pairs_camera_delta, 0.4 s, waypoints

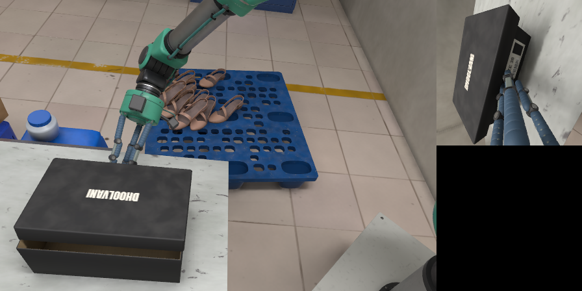R -240 64 835, -28 94 -18, -87 -17 47, 29. Camera 1335, 10 -67 -73

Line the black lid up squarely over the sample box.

position x=+1 y=+3 z=-21 rotation rx=+0.2 ry=+0.2 rz=-0.1
